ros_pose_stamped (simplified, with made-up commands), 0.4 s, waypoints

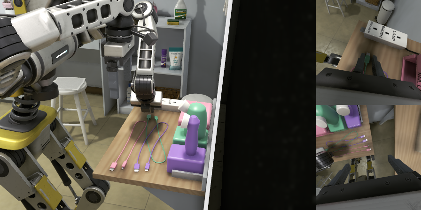R 364 -174 1106, 0 0 -100, 0 -100 0, 110. L 370 156 864, -6 64 -77, 100 9 0, 21. Base. Camera 590 -914 1438, -15 88 -45, 98 18 2
right_pose: {position: {x: 0.3641, y: -0.1738, z: 1.1062}, orientation: {x: -1.000, y: 0.000, z: 0.000, w: 0.001}}
right_gripper: {position: 0.1100}
left_pose: {position: {x: 0.3695, y: 0.1556, z: 0.8642}, orientation: {x: -0.633, y: -0.694, z: -0.231, w: 0.252}}
left_gripper: {position: 0.0213}
base: {forward: 0.0000, left: 0.0000, turn_left: 0.000}

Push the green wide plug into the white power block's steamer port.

right_pose: {position: {x: 0.3642, y: -0.1738, z: 1.1061}, orientation: {x: -1.000, y: 0.000, z: 0.000, w: 0.001}}
left_pose: {position: {x: 0.3693, y: 0.1554, z: 0.8370}, orientation: {x: -0.631, y: -0.696, z: -0.229, w: 0.254}}
base: {forward: -0.0001, left: 0.0000, turn_left: 0.000}
